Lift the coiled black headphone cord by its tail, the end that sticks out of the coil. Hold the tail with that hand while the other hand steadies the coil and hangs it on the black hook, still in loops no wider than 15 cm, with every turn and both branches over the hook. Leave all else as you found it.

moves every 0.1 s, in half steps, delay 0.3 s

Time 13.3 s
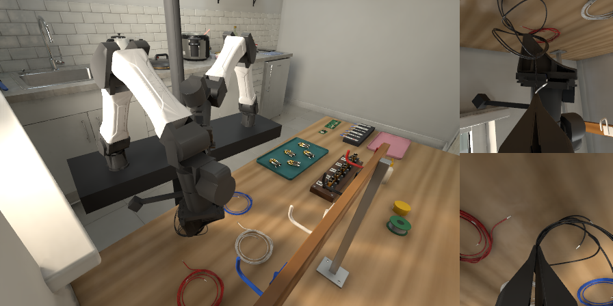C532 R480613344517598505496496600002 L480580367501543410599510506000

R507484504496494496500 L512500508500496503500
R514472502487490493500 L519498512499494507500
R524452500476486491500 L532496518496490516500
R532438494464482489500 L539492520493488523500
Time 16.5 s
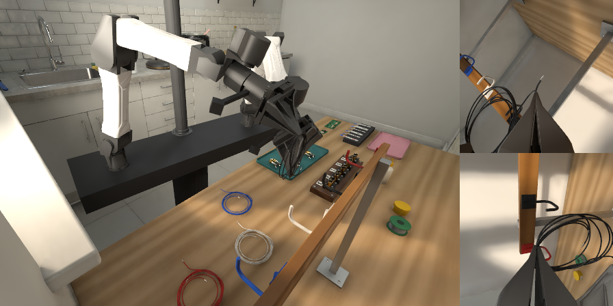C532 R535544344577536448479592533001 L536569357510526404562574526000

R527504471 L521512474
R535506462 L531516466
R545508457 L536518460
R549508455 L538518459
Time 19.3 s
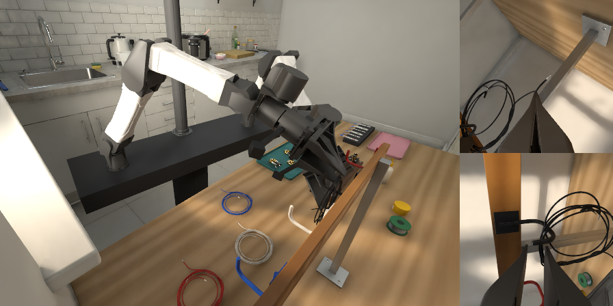C532 R552557330577536447480592532020 L554583344510527404561575527000

R465474533 L499500499499502499517
R447458543 L498498511
R431448551 L497492530
R423446554 L494482563
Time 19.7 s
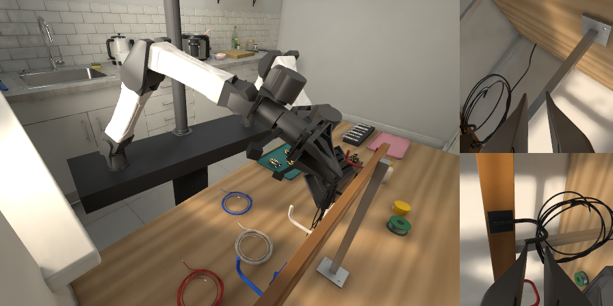C532 R550558332576537447478592533020 L554583344510527404561575527024

R421450550 L493464588
R431460543 L490456597
R443470532 L488458590
R463480520 L490466561
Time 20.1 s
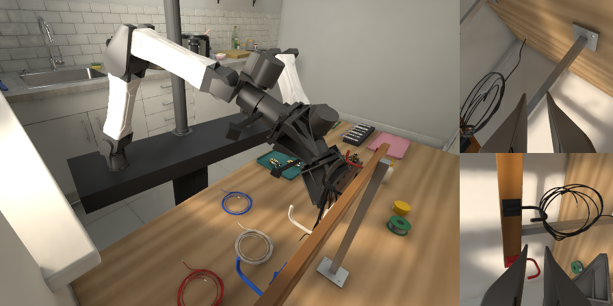C532 R540552340577537448478592532020 L554584350510530405560575530024

R478488509
hold
hold
L497488500
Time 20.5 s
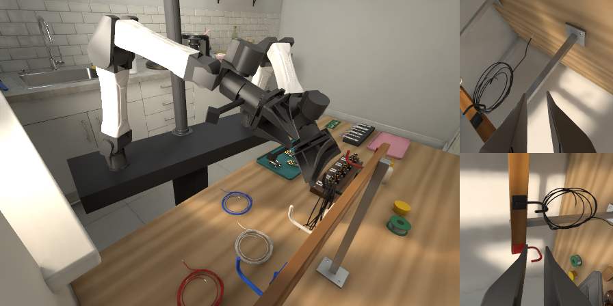C532 R532548345578535448479593531020 L552580363510529405560575529024

hold
hold
hold
hold
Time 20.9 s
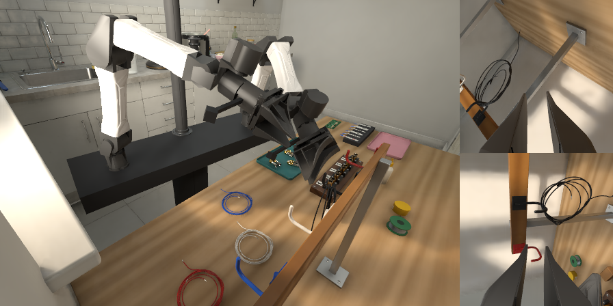C532 R532548345577536448479593531020 L552579364510528405560575528024

hold
hold
hold
hold
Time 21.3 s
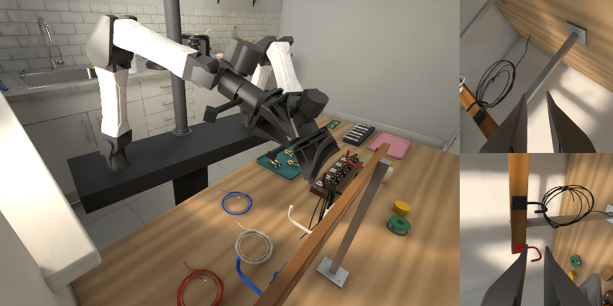C532 R532548345577536448479593531020 L552579364510528405560575528024

hold
hold
hold
hold
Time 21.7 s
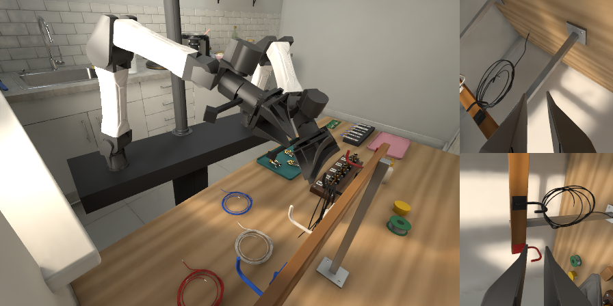C532 R532548345577536448479593531020 L552579364510528405560575528024

hold
hold
hold
hold
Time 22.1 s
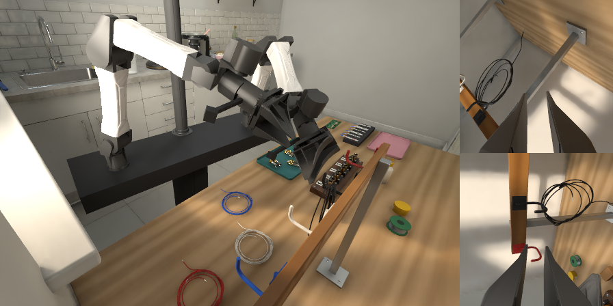C532 R532548345577536448479593531020 L552579364510528405560575528024

hold
hold
hold
hold
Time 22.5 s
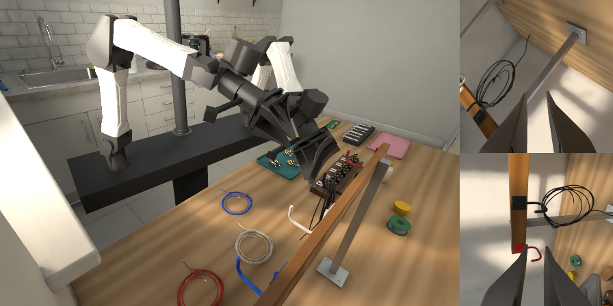C532 R532548345577536448479593531020 L552579364510528405560575528024

hold
hold
hold
hold
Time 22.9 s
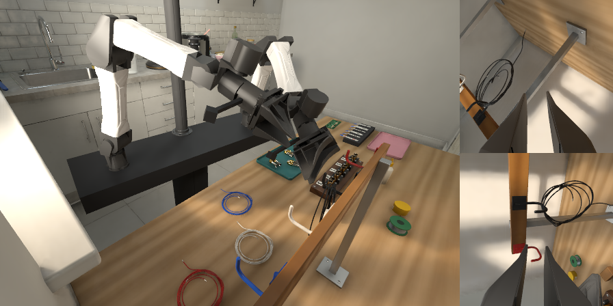C532 R532548345577536448479593531020 L552579364510528405560575528024

done
